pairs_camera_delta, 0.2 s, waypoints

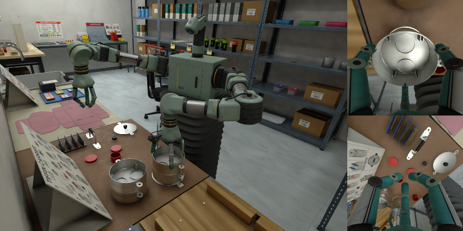R -412 -54 971, -4 90 43, 73 -27 63, 17, tips 0 -17 146, 14 8 147, -14 8 147. L -21 170 887, -4 90 44, -93 -19 31, 135, tips 0 76 148, 64 -37 148, -66 -38 147. Base. Camera 1499, 4 -90 -43

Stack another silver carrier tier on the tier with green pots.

R: position x=-10 y=+16 z=+13 rotation rx=+0.9 ry=+0.2 rz=+0.8 thumb thumb_x=+0 thumb_y=+1 thumb_z=+0 index index_x=+0 index_y=+0 index_z=+0 middle middle_x=+0 middle_y=+0 middle_z=+0 | L: position x=+0 y=+0 z=+0 rotation rx=+0.0 ry=+0.0 rz=+0.0 grip=-10 thumb thumb_x=+0 thumb_y=-1 thumb_z=+0 index index_x=+0 index_y=+0 index_z=+1 middle middle_x=+0 middle_y=+0 middle_z=+1 | base forward=+0 left=+0 turn_left=+0.0
